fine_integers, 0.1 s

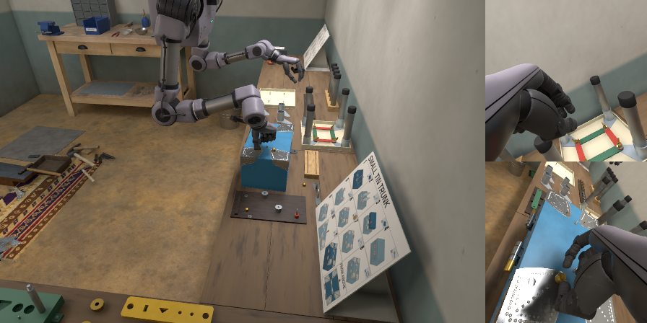R 307 -182 960, 0 0 -100, 32 95 0, 10, tips 15 29 108, 22 64 110, 5 44 73, -11 40 66, -27 38 59. L 440 258 1083, 41 -28 -87, -90 4 -44, 7, tips 15 -36 124, 21 -58 126, 5 -58 125, -11 -40 66, -27 -38 60. Base. Camera 388 -1298 1623, -11 83 -55, 99 13 0
30727,-18244,95990,-5100,-30977,12,989,1496,2885,10804,2241,6383,10974,500,4365,7332,-1128,3969,6567,-2704,3755,5909,43975,25787,108293,-19458,21734,-7555,679,1463,-3599,12438,2140,-5798,12556,500,-5757,12480,-1130,-4001,6608,-2703,-3753,5957,0,0,0

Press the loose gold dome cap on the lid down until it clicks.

30729,-18248,96381,-5092,-30970,-4,993,1489,2897,10803,2191,6307,10972,500,4370,7354,-1148,3980,6525,-2708,3752,5917,43974,25809,108298,-19457,21733,-7549,682,1469,-3597,12436,2130,-5802,12555,500,-5675,12477,-1133,-3984,6567,-2710,-3765,5920,-7,-6,0
